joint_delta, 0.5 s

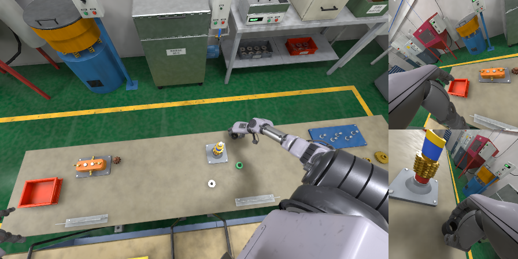R joints -17 38 70 84 -33 -66, 281 -503 38, 0 0 -100, 93 36 0, 31, tips 15 24 124, 23 70 125, 5 70 125, -11 40 61, -27 38 56. L joints 24 25 91 25 -78 0, 593 425 360, 0 0 -100, -100 0 0, 96, tips 15 12 123, 26 -105 124, 5 -106 125, -16 -106 122, -40 -102 103. Torso joints 720. Base. Camera 201 -43 990, 29 -30 -91, -72 -69 0

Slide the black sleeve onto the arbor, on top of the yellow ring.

R350669795499459582485t503522493i499487497m500488496r500501496l500501497 L500500500499500500500 B500500500
